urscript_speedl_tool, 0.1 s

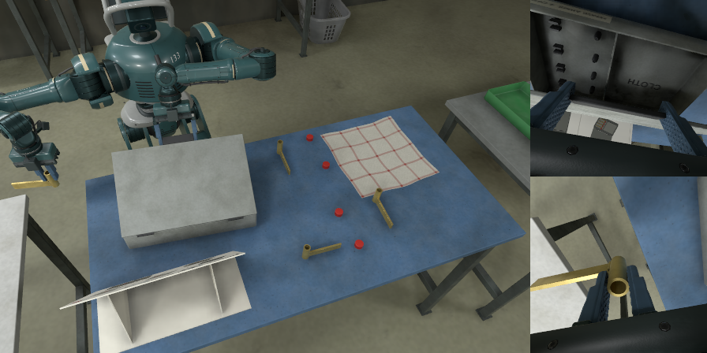R -643 886 717, 0 100 0, 99 0 13, 22. L -267 860 858, 8 93 -35, 98 0 22, 100. Base. Camera 1075, 1 77 63, 100 -2 0

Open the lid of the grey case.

speedl(in_tool([0.000, 0.000, 0.000, 0.00, 0.00, 0.00]), a=5) # right
rq_move(255) # right
speedl(in_tool([-0.073, 0.002, -0.047, 0.00, -0.18, -0.04]), a=5) # left
rq_move(47) # left
set_base([0.000, 0.000, 0.00])
